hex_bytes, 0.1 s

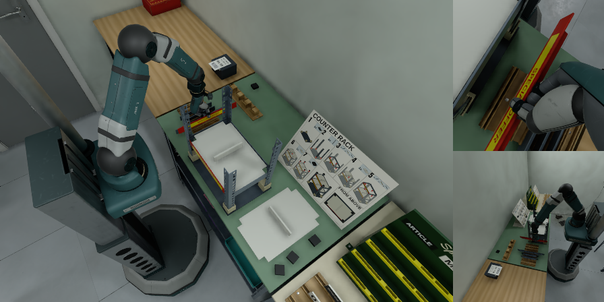R -85 930 815, 57 78 24, -74 62 -27, 0, tips 35 53 116, 21 48 122, 5 40 64. Base. Camera 1908, 0 84 54, 100 0 0

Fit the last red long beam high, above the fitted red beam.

7DE76D6B881D811841FFF800800800800800800800800800800800800
